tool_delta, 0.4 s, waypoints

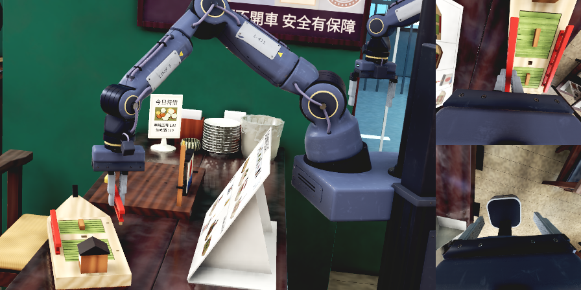R 480 374 2024, 0 100 0, 97 0 25, 110. L -181 541 1483, 1 100 0, -97 1 -25, 11. Base. Camera 1433, 2 26 97, 100 -8 0

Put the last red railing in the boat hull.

R500501500 L505507538499501497489 B500500500
